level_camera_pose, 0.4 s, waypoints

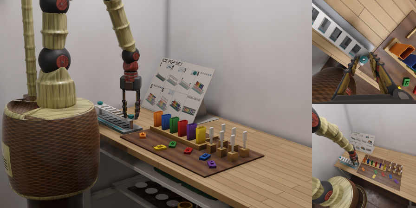R -117 677 2189, -1 100 0, 99 1 -17, 40. Base. Camera 767, 0 28 96, 100 0 0
R471669797499600500599501483040 B500500500

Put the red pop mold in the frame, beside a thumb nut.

R471667797
